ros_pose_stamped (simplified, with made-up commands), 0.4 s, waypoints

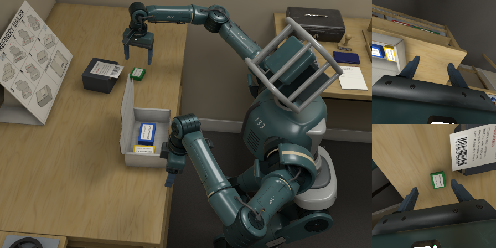R 562 -350 968, 4 1 -100, 98 -18 3, 82. L 394 236 1007, 20 -1 -98, 0 100 -1, 70. Base. Camera 340 1042 2050, 1 -70 -72, -100 -5 3
right_pose: {position: {x: 0.5624, y: -0.3498, z: 0.9685}, orientation: {x: 0.768, y: 0.640, z: 0.019, w: 0.007}}
right_gripper: {position: 0.0816}
left_pose: {position: {x: 0.3936, y: 0.2363, z: 1.0069}, orientation: {x: 0.001, y: 0.995, z: -0.003, w: 0.099}}
left_gripper: {position: 0.0698}
base: {forward: 0.0000, left: 0.0000, turn_left: 0.000}

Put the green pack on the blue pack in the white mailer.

right_pose: {position: {x: 0.5805, y: -0.3754, z: 0.9604}, orientation: {x: 0.768, y: 0.640, z: 0.015, w: 0.007}}
left_pose: {position: {x: 0.3941, y: 0.2361, z: 1.0069}, orientation: {x: 0.001, y: 0.995, z: -0.003, w: 0.099}}
base: {forward: 0.0000, left: -0.0005, turn_left: 0.000}
